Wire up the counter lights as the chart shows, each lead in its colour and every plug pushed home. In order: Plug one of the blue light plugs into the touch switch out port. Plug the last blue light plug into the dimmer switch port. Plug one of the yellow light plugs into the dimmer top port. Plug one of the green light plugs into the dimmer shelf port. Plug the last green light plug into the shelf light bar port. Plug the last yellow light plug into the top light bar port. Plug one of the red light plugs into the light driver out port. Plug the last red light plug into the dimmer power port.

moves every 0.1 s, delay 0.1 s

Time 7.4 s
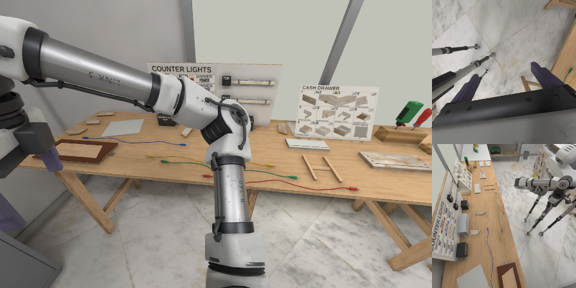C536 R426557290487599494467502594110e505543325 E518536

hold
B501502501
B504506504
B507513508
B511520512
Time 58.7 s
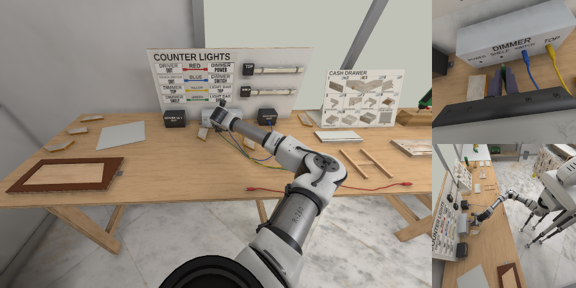C541 R502619421497567574600500504010e563578310 E496541

R500501504
R500501508500499499500
R499501511
R499501511
R499501509
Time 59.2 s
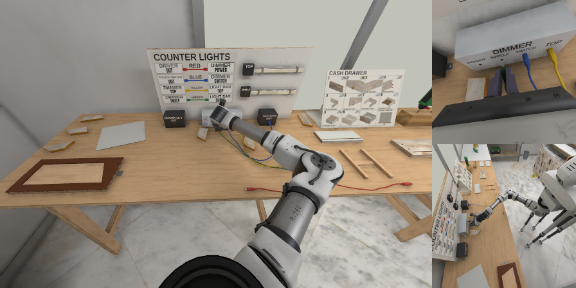C541 R502619424497568574600500505010e561578312 E496541

R500500507
hold
hold
hold
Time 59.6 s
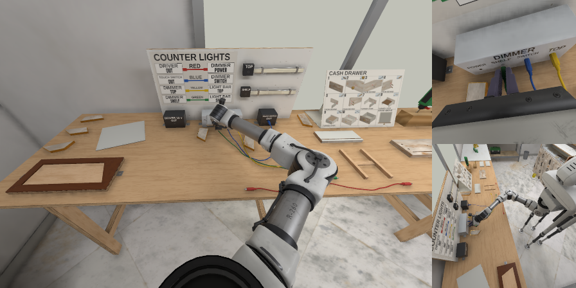C541 R502619426497568573600500505010e560578313 E496541

R500500503
R500500505
R500500507
R500500508
R500500509
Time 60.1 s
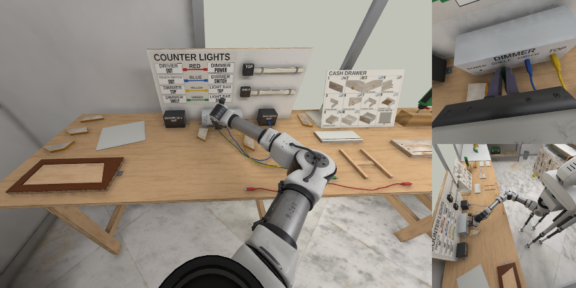C541 R502619427497568573600500505010e559578314 E496541

R500500510
R500500508
hold
hold
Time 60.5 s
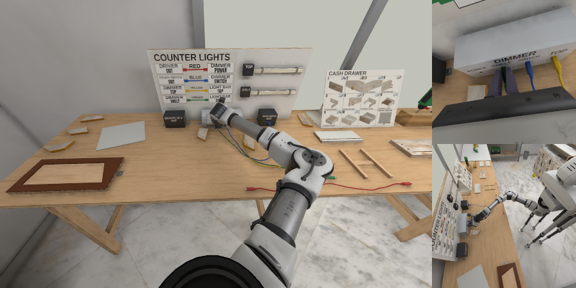C541 R502619428497569572600499505010e558578314 E496541

R500500503
R500500499
R500500498
hold
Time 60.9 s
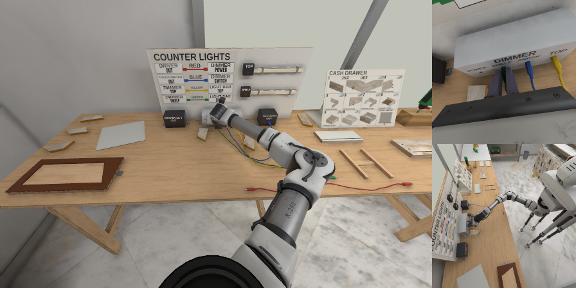C541 R502619427497567574600499505010e559578313 E496541

hold
R500500500500500500516
hold
R500501500
hold
R500500500
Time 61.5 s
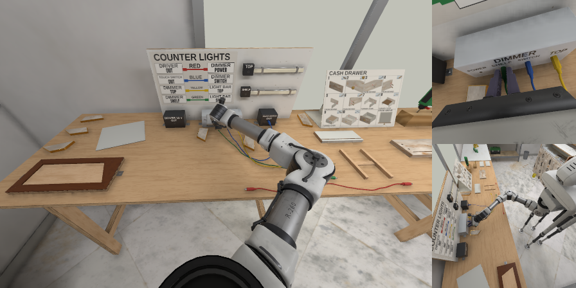C541 R502619428497567574600500505026e559579313 E496541

hold
hold
hold
R500497494500501500500
R501492486500502500500
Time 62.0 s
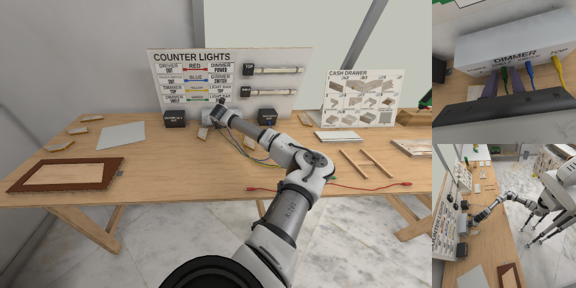C541 R501619427497567574600500505026e560578313 E496541

R504486476500504500500
R506483469500507500500
R513483465500511501500e516486483
R521485464500515500500e516486482
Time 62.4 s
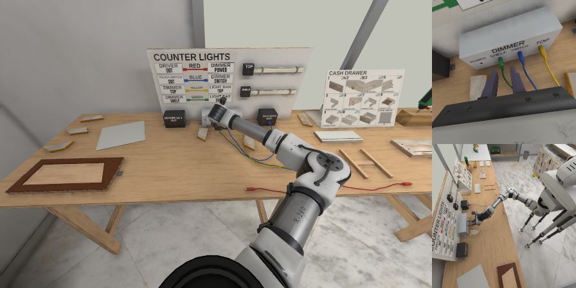C541 R506613413506567574600500492026e566576307 E496541

R530489465501518500500e515487481
R537494467500519500500e515492480
R543494469500519500500
R545494470500520500500
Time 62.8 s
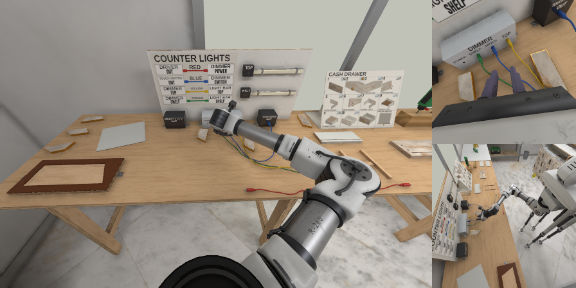C541 R519610401523566571595500469026e573572298 E496541

R545497470500520499500
R545497470500520499500
R545496469500520499500
R546496469501520499500
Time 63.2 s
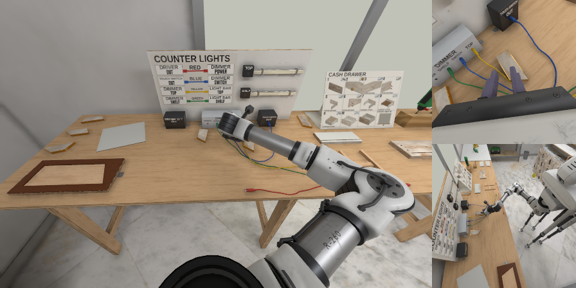C541 R538608388543565562582500443026e578570289 E496541

R546496468501520499500
R545497468500520500500
R544496468500520500500
R544497468500520499500e507493479
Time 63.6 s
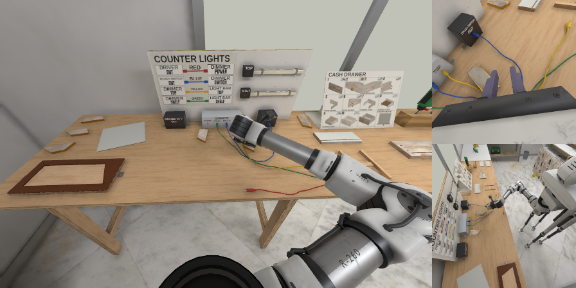C541 R557607375559564549563501422026e583570279 E496541

R544499468500520499500e504484480
R543501468500520499500e503481480
R543504468500520499500e501477481
R542508468499520499500e500479483
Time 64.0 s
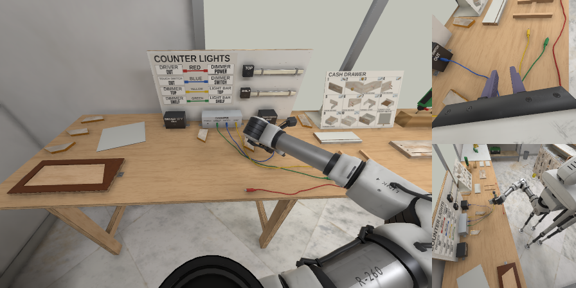C541 R578608360573563527535500406026e585562270 E496541

R541510469500520499500e502490484
R540512470500519499500
R537512471500517500500e503501486
R532510475500515500500e499490490
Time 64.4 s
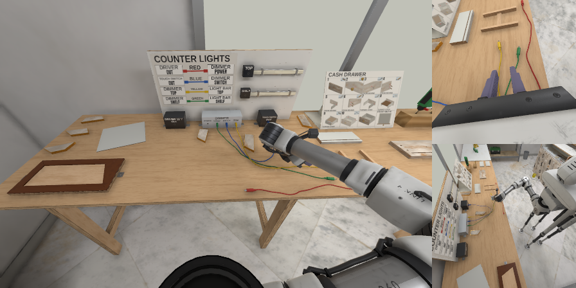C541 R594612347578563507509500400026e586560263 E496541

R523506481500512499500e498489494
R516504487500508499500
R508503493
hold
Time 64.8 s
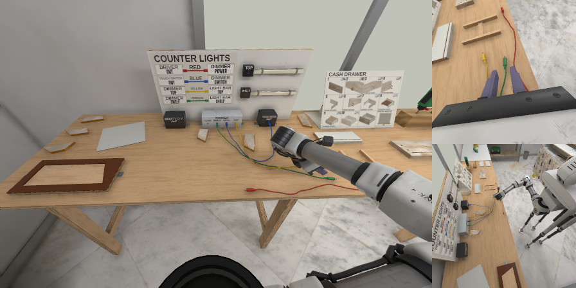C541 R600614342579562500499500400026e586557261 E496541

hold
hold
R506504502500503500493
R514509502500506500500
R523516502499508500500
